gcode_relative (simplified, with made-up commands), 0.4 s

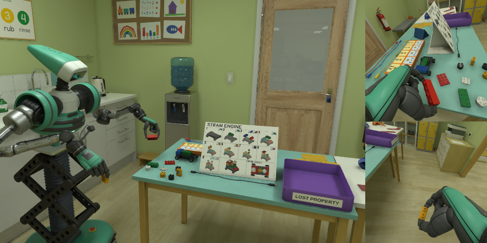R 459 -303 154, 18 38 -91, 91 -42 0, 15, tips 15 27 124, 16 67 125, 6 45 62, -10 43 56, -22 42 51. L 457 300 154, 18 -39 -90, -91 -42 0, 38, tips 14 -10 124, 14 -82 125, 6 -45 63, -10 -43 56, -22 -42 50. Base. Camera 1059 -1296 655, -24 94 -23, 97 25 1

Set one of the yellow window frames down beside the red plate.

T1 G91 G1 X0.0 Y0.0 Z0.0 A0.0 B0.0 C0.0 S0.0
T2 G91 G1 X0.0 Y0.0 Z0.0 A0.0 B0.0 C0.0 S23.2
M100 (base) -18.5 46.0 -3.0
